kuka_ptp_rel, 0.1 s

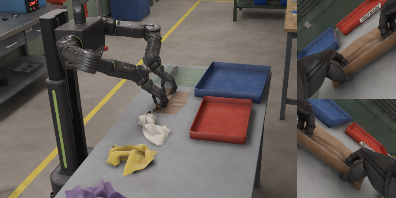R joints 100 48 -124 112 43 -47 91, 542 -176 837, 2 12 -99, 100 0 2, 25, tips 13 21 105, 18 58 106, 4 59 105, -11 55 102, -24 55 92. L joints 81 19 -100 98 41 -70 94, 543 -28 836, 2 -12 -99, -100 0 -2, 24, tips 12 -23 104, 17 -59 106, 3 -60 105, -11 -53 102, -23 -55 92. Torso joints 659. Base. Camera 1103 -1980 1757, -30 86 -43, 95 30 -5

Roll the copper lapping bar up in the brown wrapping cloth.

R: PTP_REL {A1 0.36, A2 0.39, A3 -0.48, A4 1.10, A5 -0.62, A6 -0.36, A7 0.76}
R: GRIP(22.9)
L: PTP_REL {A1 0.02, A2 0.14, A3 -0.14, A4 1.01, A5 -0.24, A6 -0.58, A7 0.70}
L: GRIP(20.8)
